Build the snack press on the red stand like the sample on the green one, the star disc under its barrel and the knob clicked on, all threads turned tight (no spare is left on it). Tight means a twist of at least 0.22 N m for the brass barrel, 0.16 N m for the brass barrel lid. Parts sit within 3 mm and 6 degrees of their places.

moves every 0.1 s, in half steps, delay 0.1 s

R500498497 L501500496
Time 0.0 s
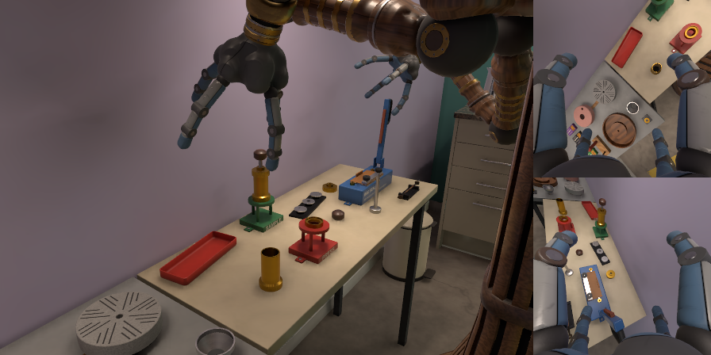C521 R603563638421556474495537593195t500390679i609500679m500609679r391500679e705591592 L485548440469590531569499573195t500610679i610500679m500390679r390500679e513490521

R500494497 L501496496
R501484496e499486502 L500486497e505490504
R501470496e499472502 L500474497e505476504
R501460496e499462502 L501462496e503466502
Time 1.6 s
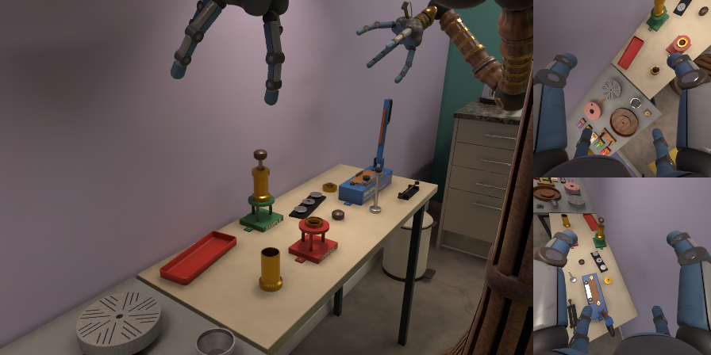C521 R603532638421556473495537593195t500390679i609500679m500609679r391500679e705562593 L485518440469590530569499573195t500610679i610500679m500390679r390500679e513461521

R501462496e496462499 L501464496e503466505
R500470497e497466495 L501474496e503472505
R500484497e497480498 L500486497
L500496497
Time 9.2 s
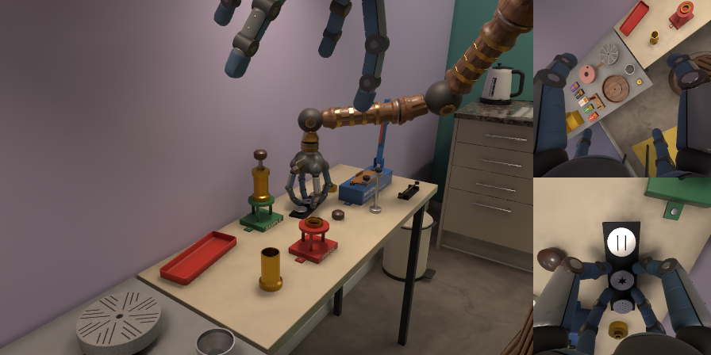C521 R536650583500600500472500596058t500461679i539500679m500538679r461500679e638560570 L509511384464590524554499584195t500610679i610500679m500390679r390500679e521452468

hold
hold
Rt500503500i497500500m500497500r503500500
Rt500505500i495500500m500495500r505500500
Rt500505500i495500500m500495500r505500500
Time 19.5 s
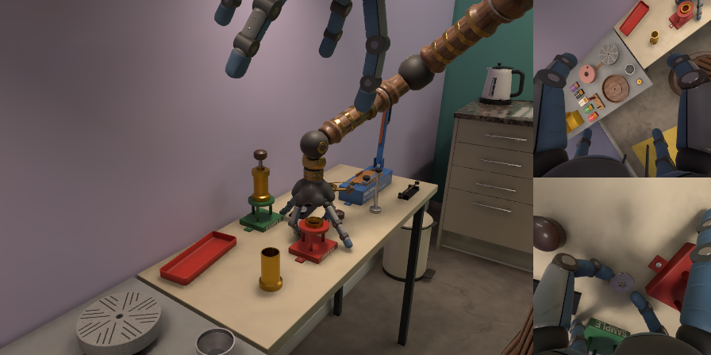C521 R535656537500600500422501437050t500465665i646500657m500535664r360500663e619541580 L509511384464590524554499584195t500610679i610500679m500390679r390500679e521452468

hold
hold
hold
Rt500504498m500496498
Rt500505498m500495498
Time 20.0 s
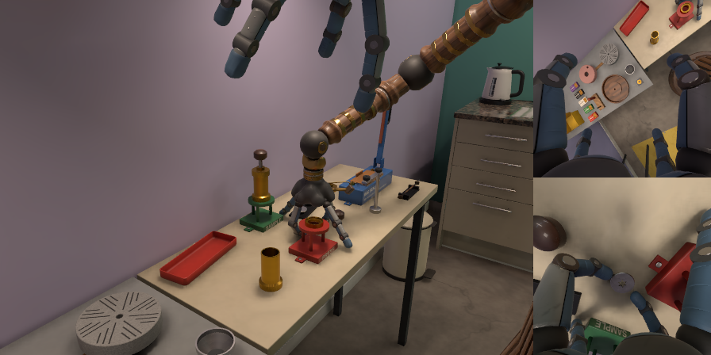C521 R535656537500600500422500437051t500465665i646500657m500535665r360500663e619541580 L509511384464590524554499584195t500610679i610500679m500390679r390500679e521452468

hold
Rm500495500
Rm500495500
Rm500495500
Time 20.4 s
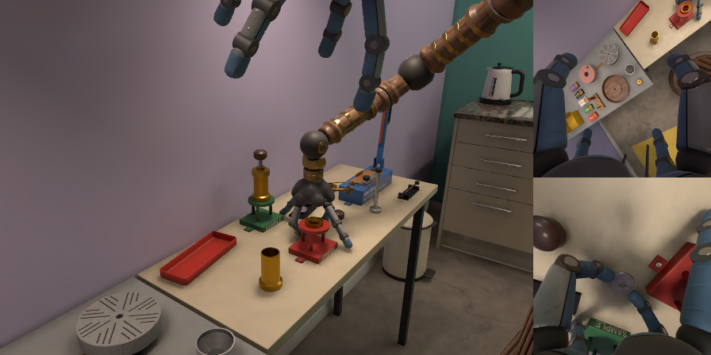C521 R535656537500600500422500437041t500470663i646500657m500530663r360500663e619541580 L509511384464590524554499584195t500610679i610500679m500390679r390500679e521452468

Rt500501500m500495500
Rt500505500m500495500
Rt500501500m500499499
Rt500502498i498500502m500496497r496500496
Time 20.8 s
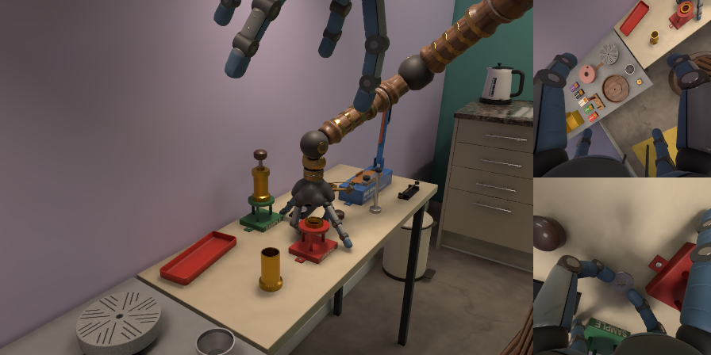C521 R535656537500600500422500437036t500470663i646500657m500526664r360500663e619541580 L509511384464590524554499584195t500610679i610500679m500390679r390500679e521452468

R501500498t500503497i494500506m500494495r500500499
R501500498i492500506r503500502
R501500498t500504498i492500506r504500503
R503502500i492500506m501494497r503500502
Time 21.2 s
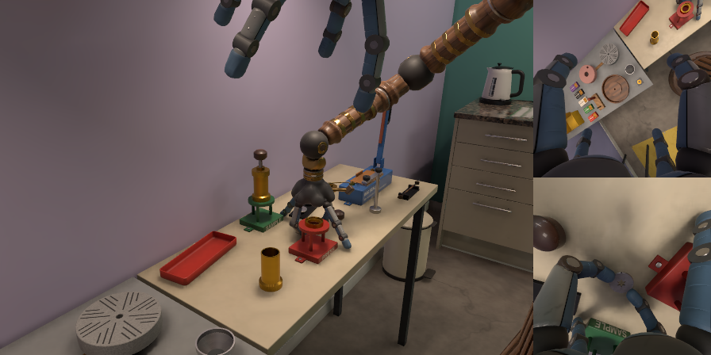C521 R535656537500600500422500437036t500470663i640500662m500526663r364500666e619541580 L509511384464590524554499584195t500610679i610500679m500390679r390500679e521452468

Ri492500506
hold
Ri492500505r502500501
R503502500
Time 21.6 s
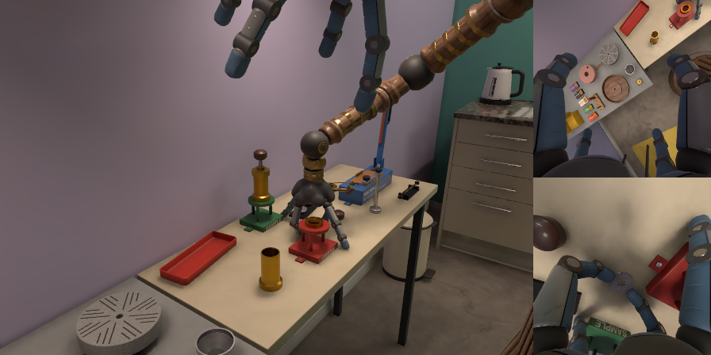C521 R535656537500600501422500437036t500470663i636500666m500526663r366500668e619541580 L509511383464590524554499584195t500610679i610500679m500390679r390500679e521452468

R501500498i492500505
Ri492500505
R504502498
R504502498i492500505
hold
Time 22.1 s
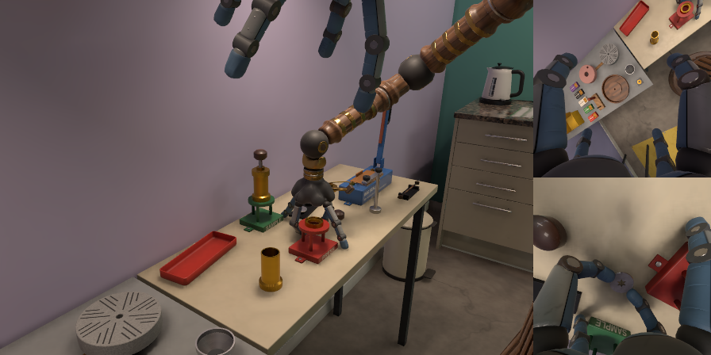C521 R535656537500600501422500437036t500470663i632500668m500526663r368500669e619541580 L509511384464590524554499584195t500610679i610500679m500390679r390500679e521452468

hold
R503500500i492500505
R503494500
R501488498i492500505
R501484498i492500504
R503482500
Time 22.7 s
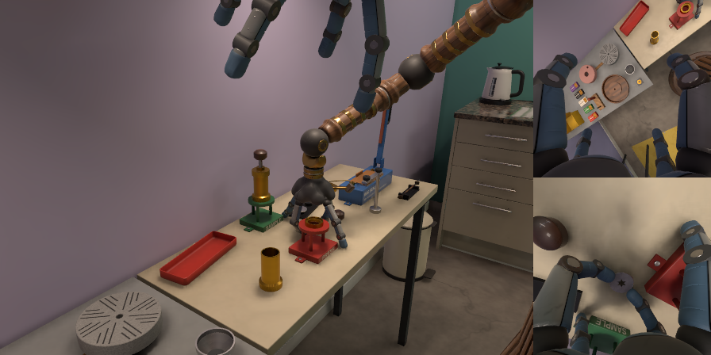C521 R535655537500600500422500437036t500470663i626500672m500526663r372500672e619541581 L509511384464590524554499584195t500610679i610500679m500390679r390500679e521452468

R502480501
R502478501
R503478500
R501486498
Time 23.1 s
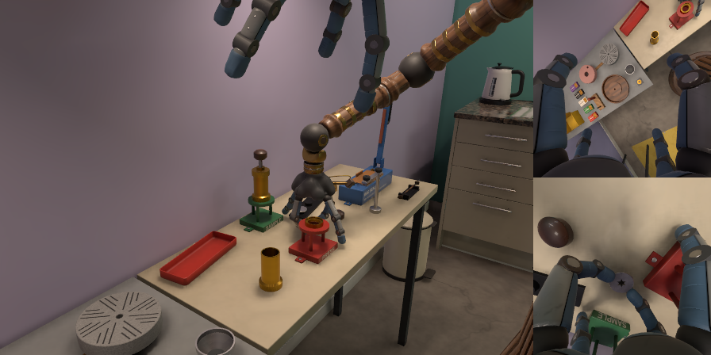C521 R535651537500600500422500437036t500470663i621500674m500526663r374500673e620539582 L509511384464590524554499584195t500610679i610500679m500390679r390500679e521452468

R501494498
hold
hold
R502484497
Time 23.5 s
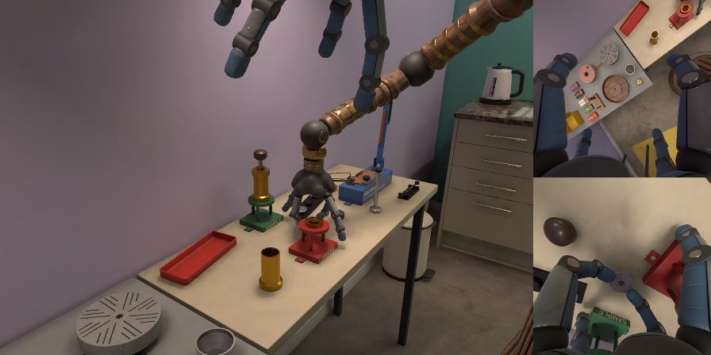C521 R535649538500600500422500437036t500470663i621500674m500526663r374500673e620539583 L509511384464590524554499584195t500610679i610500679m500390679r390500679e521452468

R502466497
R501450496e493478515
R500440490e490474515
R499432479500498500500e488476511
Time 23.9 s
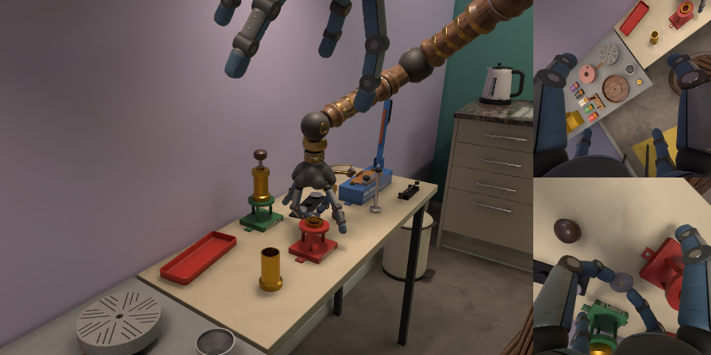C521 R535641537500600501422500437036t500470663i621500674m500526663r374500673e620536585 L509511384464590524554499584195t500610679i610500679m500390679r390500679e521452468

R499432466e482478506
R499438450
R499448438
R497462431
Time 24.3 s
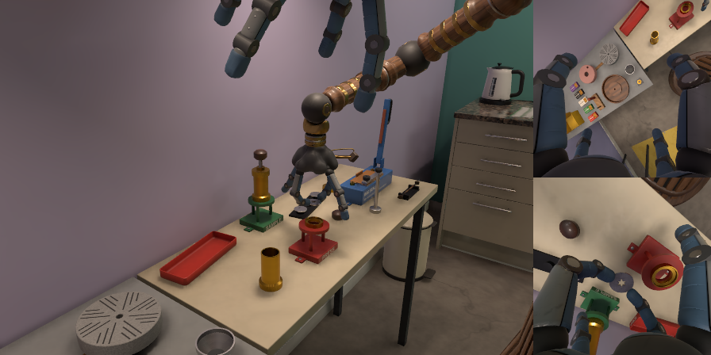C521 R534627528500600500423500437036t500470663i621500674m500526663r374500673e618531587 L509511384464590524554499584195t500610679i610500679m500390679r390500679e521452468

R497476431498498499500
R497490433
R499502443e468508472
R501514460e478508477
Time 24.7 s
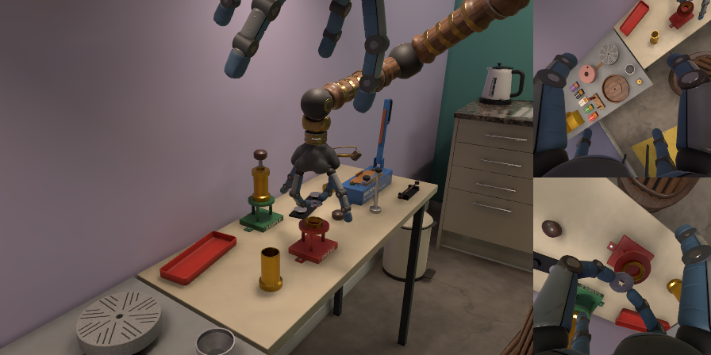C521 R533623513500600500423500436036t500470663i621500674m500526663r374500673e611533582 L509511383464590524554499584195t500610679i610500679m500390679r390500679e521452468

R500522477e487510482
R502522488
R502516497
hold
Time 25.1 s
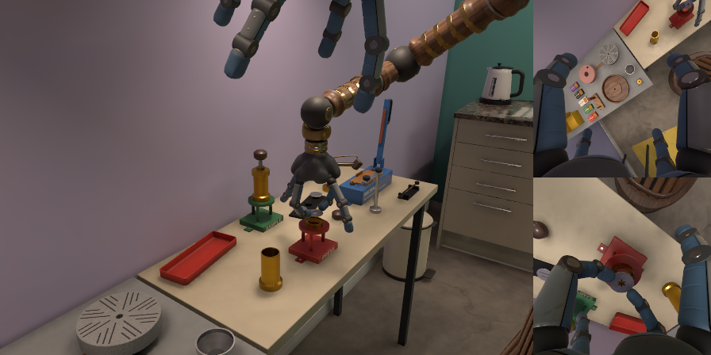C521 R533627509501600500423500436036t500470663i621500674m500526663r374500673e607534578 L509511383464590524554499584195t500610679i610500679m500390679r390500679e521452468

hold
hold
R500506500
R498512499502500501500
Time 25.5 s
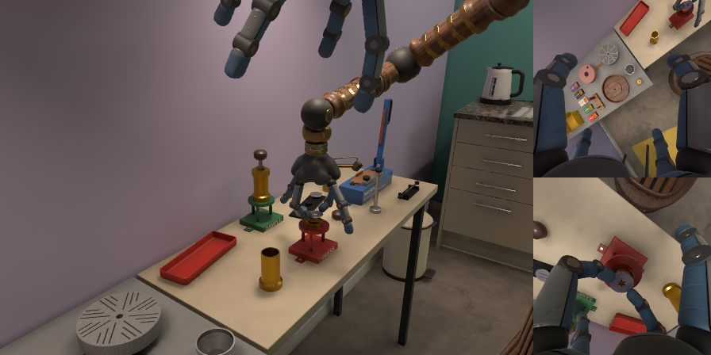C521 R533628509500600500423500436036t500470663i621500674m500526663r374500673e608535578 L509511384464590524554499584195t500610679i610500679m500390679r390500679e521452468

R500514497
R501512498
R503510500
hold
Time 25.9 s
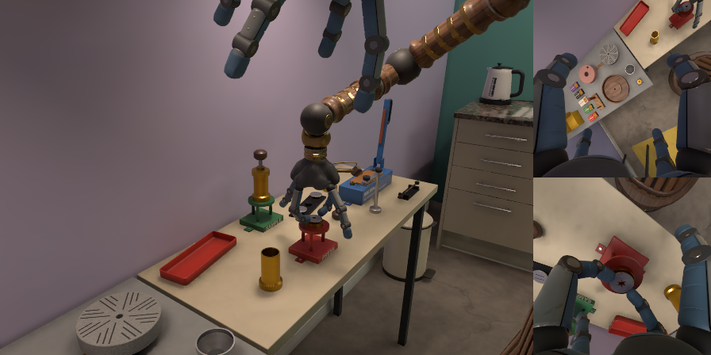C521 R532631509500600500423500436036t500470663i621500674m500526663r374500673e607536577 L509511383464590524554499584195t500610679i610500679m500390679r390500679e521452468

hold
hold
R500500500t500502499m501497499r497500498
Rt500501500m500499500r499500500
Rt500499500m500501500
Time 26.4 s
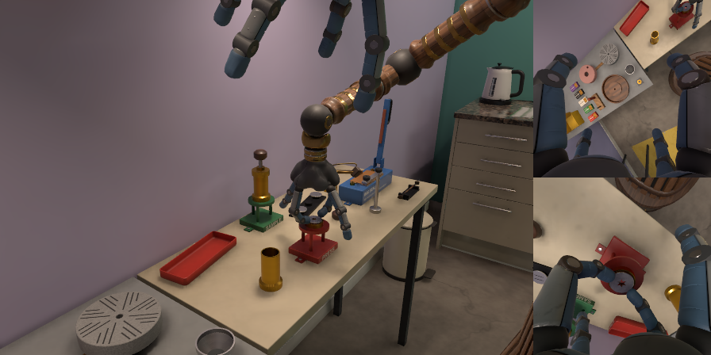C521 R532632509500600500423500436036t500470663i621500674m500526664r374500673e607537577 L509511383464590524554499584195t500610679i610500679m500390679r390500679e521452468

Rt500498500m500502500r499500499
Rt500496500i503500498m500505500r497500498
R503498500t500494504i513500493m500509502r489500492
Rt500496502i515500491m500508501r487500491
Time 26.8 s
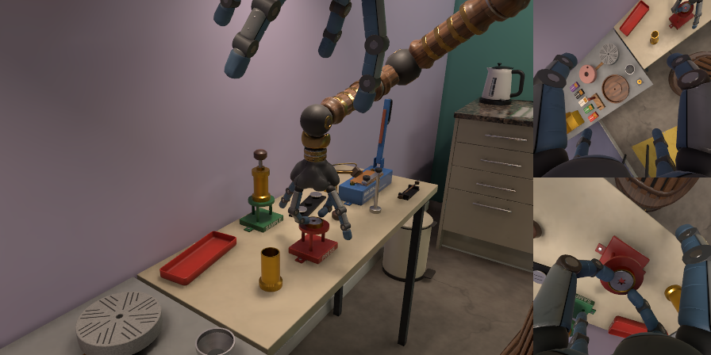C521 R532632509500600500423500436042t500467664i622500673m500529664r372500672e607537577 L509511383464590524554499584195t500610679i610500679m500390679r390500679e521452468

Rt500499500i515500491r488500491
Rt500500499i513500490m500502500r490500492
Ri509500493r493500494
Ri505500496
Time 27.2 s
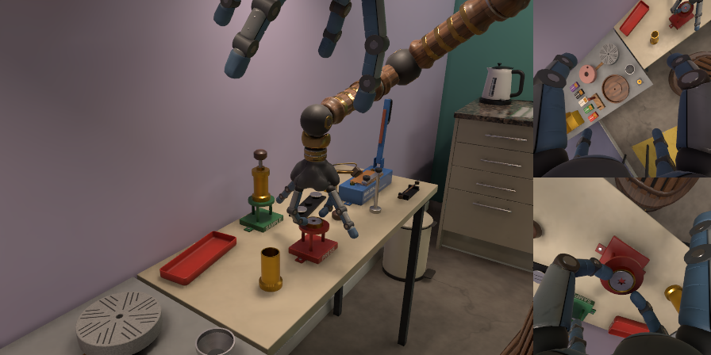C521 R532632509500600500423500436051t500465665i641500662m500535665r357500661e607537577 L509511383464590524554499584195t500610679i610500679m500390679r390500679e521452468

Ri505500496r498500498
hold
Rr499500499
Rr497500497
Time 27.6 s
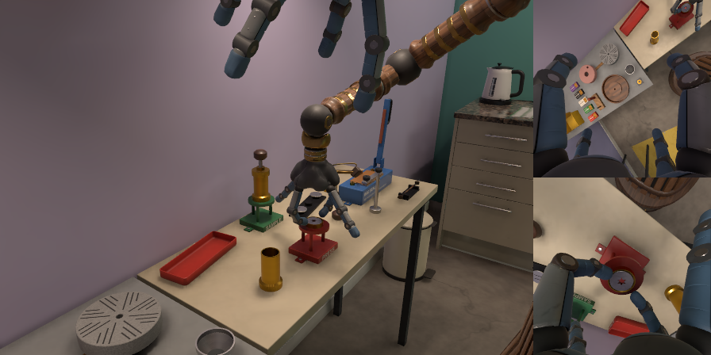C521 R532632509500600500423500436051t500465665i644500659m500535665r356500660e607537577 L509511383464590524554499584195t500610679i610500679m500390679r390500679e521452468

Ri502500498
hold
R503494500
R503488500
R503482500
R503478500
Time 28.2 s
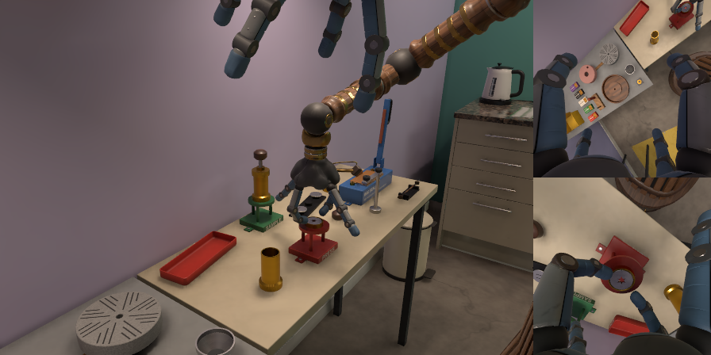C521 R532630509500600500423500436051t500465665i644500659m500535665r356500660e607536577 L509511383464590524554499584195t500610679i610500679m500390679r390500679e521452468

R501478498
R501480498
R503486500
R503492500
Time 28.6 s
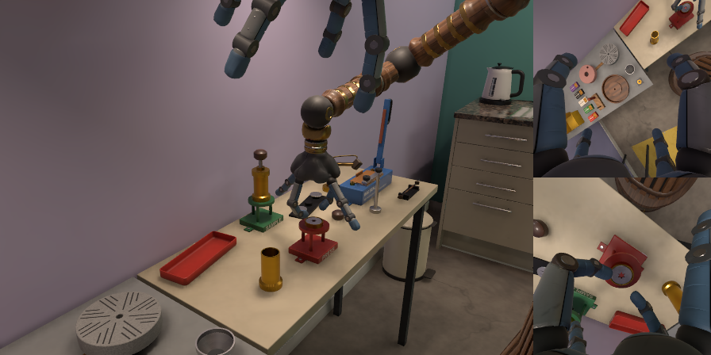C521 R532626509500600500423500436051t500465665i644500659m500535665r356500660e607535578 L509511383464590524554499584195t500610679i610500679m500390679r390500679e521452468

hold
hold
R503500500
hold
hold
R503500500
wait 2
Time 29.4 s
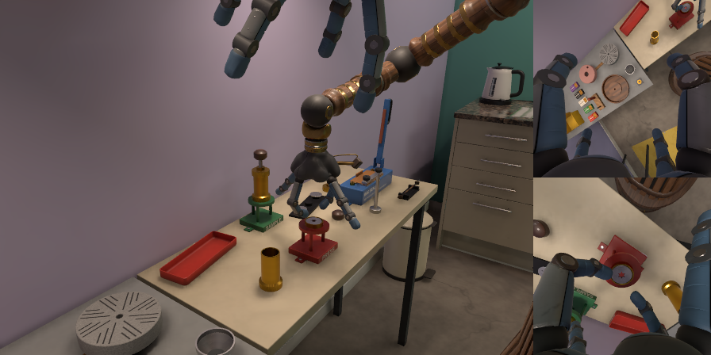C521 R532626509500600500423500436051t500465665i644500659m500535665r356500660e607535578 L509511383464590524554499584195t500610679i610500679m500390679r390500679e521452468

hold
Rt500497502i501500499m500503502r498500498
Rt500481511i493500505m500519511r507500505
Rt500457517i480500513m500539516r520500513
Rt500443512i472500516m500563512r524500514
Rt500450503i478500511m500550504r523500511
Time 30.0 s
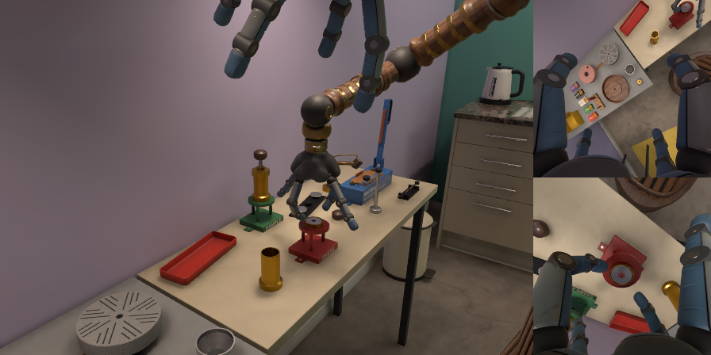C521 R532626509500600500423500436090t500444677i633500668m500554676r367500668e607535578 L509511383464590524554499584195t500610679i610500679m500390679r390500679e521452468

Ri486500505m500536497r514500505
Rt500485497i495500501
Rr502500500
hold
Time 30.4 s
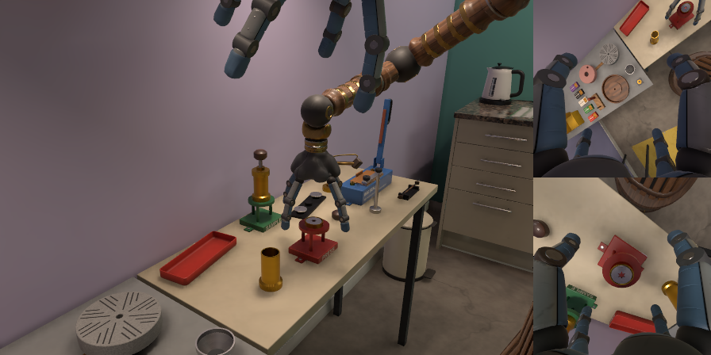C521 R532626509500600500423500436194t500394680i610500679m500608680r390500679e607535578 L509511383464590524554499584195t500610679i610500679m500390679r390500679e521452468

hold
hold
R501490498499498502500t500508500i494500500m500495500r505500500
R500480497500496503500t500512500i489500500m500489500r511500500
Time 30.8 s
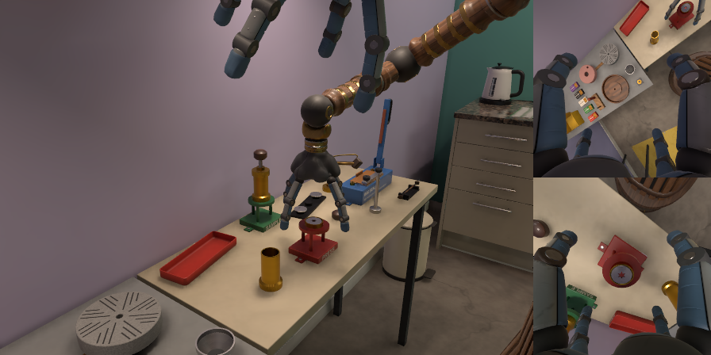C521 R532626509500600500423500436195t500390679i610500679m500610679r391500679e607535578 L509511383464590524554499584195t500610679i610500679m500390679r390500679e521452468

R494476488501490508500t500511500i489500500m500489500r511500500
R489478478501484511500t500508499i490500499m500490499r511500499e486484502
R484482472500480516500t500505500i490500500m500490500r511500500e484484500
R478486467502476520500t500504500i490500500m500489500r511500500
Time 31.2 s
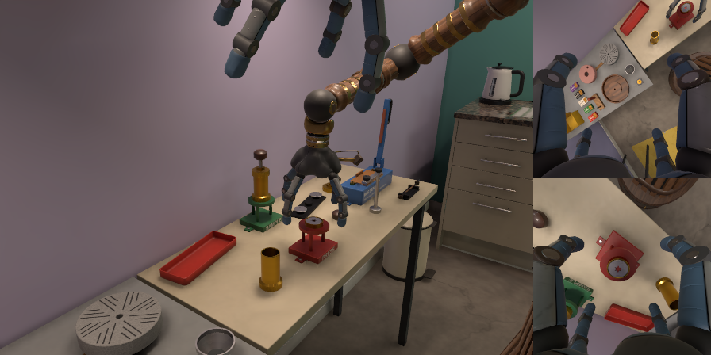C521 R531621506495600500428496430173t500404679i597500679m500597679r404500679e606532579 L509511384464590524554499584195t500610679i610500679m500390679r390500679e521452468

R479490465503474522500t500506500i489500500m500488500r512500500
R479492465501472524500t500507500i489500500m500489500r511500500
R479494468504472524500t500508500i489500500m500489500r512500500
R479494468505472522500t500508500i489500500m500488500r512500500
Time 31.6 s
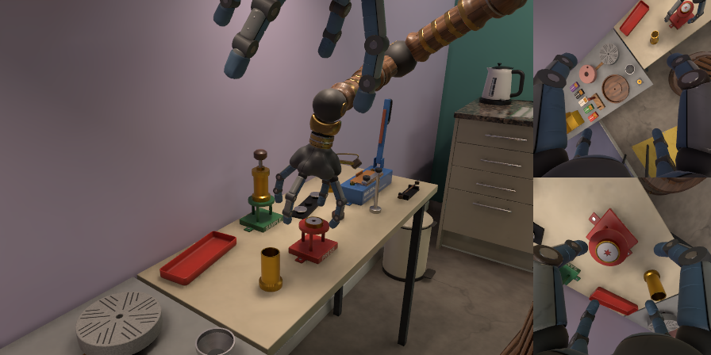C521 R525619499479598499445487417152t500411679i583500679m500583679r418500679e604531579 L509511383464590524554499584195t500610679i610500679m500390679r390500679e521452468

R481496467505470519500t500508500i489500500m500488500r512500500
R479498465506470518500t500509500i489500500m500488500r512500500
R476500466508468512500t500509500i488500500m500488500r512500500
R475500464509468505500t500509500i488500500m500488500r512500500
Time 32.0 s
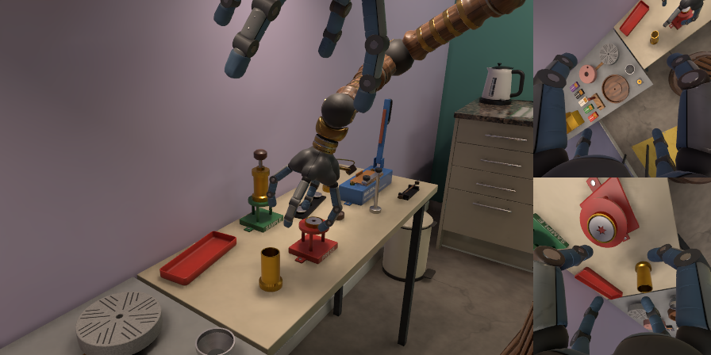C521 R519619492465594498467485407128t500422679i570500679m500569679r432500679e601529577 L509511383464590524554499584195t500610679i610500679m500390679r390500679e521452468

R475498464508468496500t500510500i488500500m500488500r512500500e443464472
R473498466510470490500t500512500i487500500m500488500r512500500e435458466
R473500466510470485500t500512500i487500500m500487500r512500500e433460456
R476502466509470482500t500512500i487500500m500488500r511500500
